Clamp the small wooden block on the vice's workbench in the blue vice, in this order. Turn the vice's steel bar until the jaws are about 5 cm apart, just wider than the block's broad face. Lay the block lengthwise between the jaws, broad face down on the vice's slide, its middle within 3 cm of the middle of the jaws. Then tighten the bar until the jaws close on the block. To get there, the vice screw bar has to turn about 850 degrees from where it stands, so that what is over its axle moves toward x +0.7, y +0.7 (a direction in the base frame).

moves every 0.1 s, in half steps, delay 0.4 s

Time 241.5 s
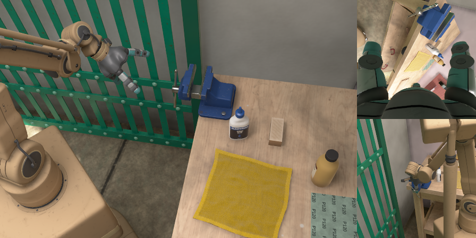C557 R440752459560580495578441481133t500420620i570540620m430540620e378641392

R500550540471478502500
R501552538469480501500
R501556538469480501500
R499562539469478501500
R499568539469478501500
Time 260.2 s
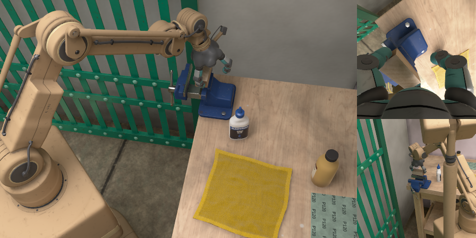C557 R504767471527596494529486405091t500439619i536521619m444532619e420665415

R500498500t500515499i497498499m522491498
Rm522491499
R498502501t500514500i499500500m521492499
R499510503499496503500i501500500m521492499
R498516504t500513500i502501501m520493500
R499520503498498501500m520493500
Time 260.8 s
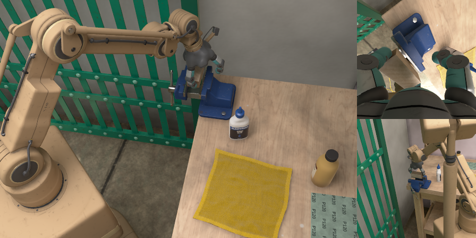C557 R500769473526596495529487405092t500439619i538522619m444532619e417664416

R498522501m520493499
R500526500m520493499
R500530500m520493499
R499532498m520493500
R499534498m520493500
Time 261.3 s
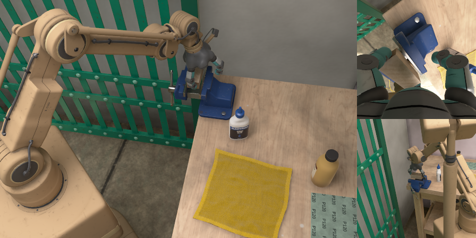C557 R499772473525597494531486406092t500438619i538522619m444532619e419665417

R500534500m520494500
R500532500m520494499
R500524500m521494499
R499518498m521494499
R497516499i497499499m521493499
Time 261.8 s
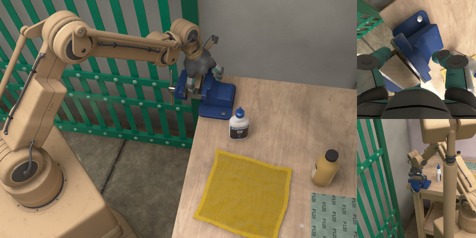C557 R499779473525597494531486406093t500438619i538522619m444532619e422669420

R498514501t500515499i493496498m524492498
Rt500518499i488494497m527490497
Rt500520498i485492497m530489496
Ri485492497m530489496
R498508501i485492497m530490496
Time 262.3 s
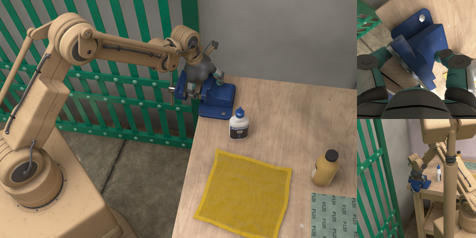C557 R499786473526596494531486406096t500438619i542524619m444532619e423672422

R500500500500500500500i486493497m530490496
Ri486493497m530490496
Ri487494497m530490496
Ri487494497m530490496
R500500500500500500500i487494497m531491496
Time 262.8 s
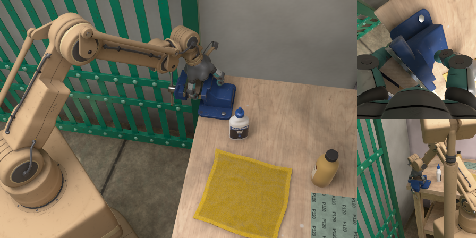C557 R500786473527596494530485406095t500439619i542524618m445532619e424673422

Ri487494497m531491496
Ri488495497m531491496
Ri488495497m531491496
R500500500500500500500i488495497m531491496
Ri488495497m531491496
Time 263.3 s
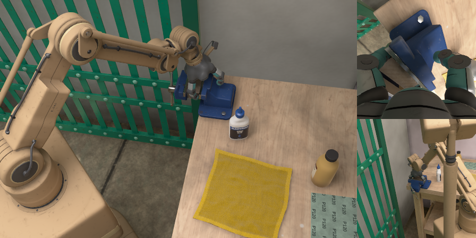C557 R500786473529595494530484406094t500439619i540523619m445532619e423672422

Ri488495497m531491496
Ri488495497m531491496
Rt500516499i490496498m525491498
Rt500506500i496498499m510497500
Rt500499500i501500500m500500501
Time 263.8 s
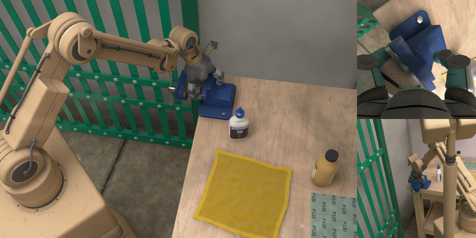C557 R500786473530595493530484406093t500439619i540523619m445532619e423672422

Rm499500500
Ri501501500
Rt500499500i501501500
Rt500498500i503502500m499501500
Rt500494500i508505500m496503500
Rt500492500i515508500m493504500
Rt500495500i514508500m495503500
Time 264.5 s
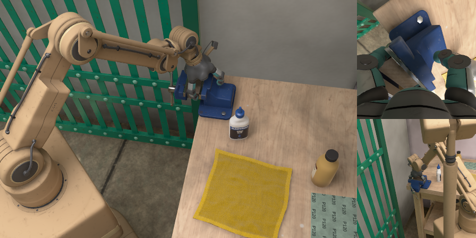C557 R500786473530595493530484406097t500437619i541523619m442533619e423672422

Rt500499500i511507500m499501500
Rt500502500m502499500
Rt500503500
Rm503498500
hold
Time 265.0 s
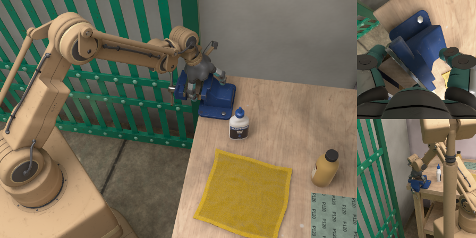C557 R500786473529595494530484406115t500430619i552530619m437536619e423672422

Rm503498500
hold
R499498498m501500500
R497486499503500508500t500496500i504502500m497502500
R496472500502500511500t500493500i507504500m494504500
R496454500t500490500i509505500m491505500
R498442501498498501500t500492501i507504501m494504501
R500432500492488498500i505503500m495503500
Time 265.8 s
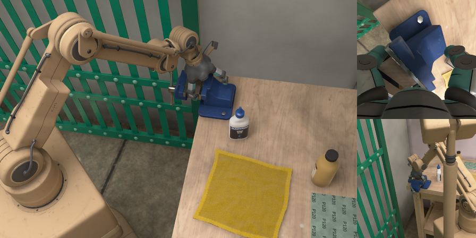C557 R500786473529595494530484406114t500432619i558534619m441534619e423672422

R500432500484476498500t500497500
R492440503480470499500
R484448505479470497500
R472462511479470497500
R459474517480470499500
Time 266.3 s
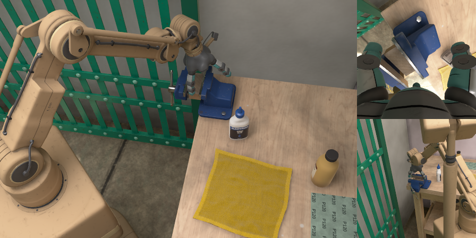C557 R499776473525597494532485407133t500422620i568539620m432539619e419666418

R444486524480468499500
R435496528479468497500
R430502529477470498500
R429504530478470500500
R431504530480470499500
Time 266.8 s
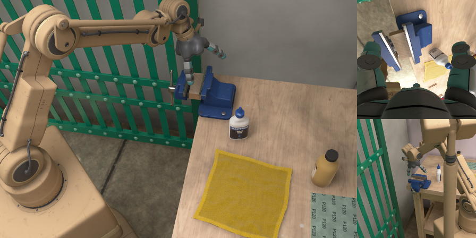C557 R494762476530594483558468425133t500420619i569540619m431540619e412661418

R430504529480470499500
R430506529478470500500
R430506529478470500500
R431504530480468499500
R432504527480470499500
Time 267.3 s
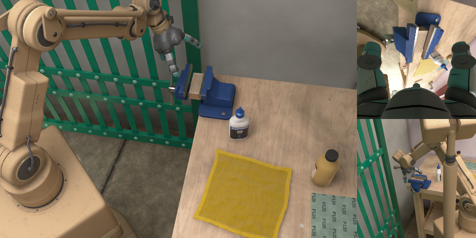C557 R477762482537589476574455449133t500420619i569540619m431540619e404660423

R436510527478470500500
R444516524478470500500
R455524522480470499500
R463532517480470499500
R477544512480468499500
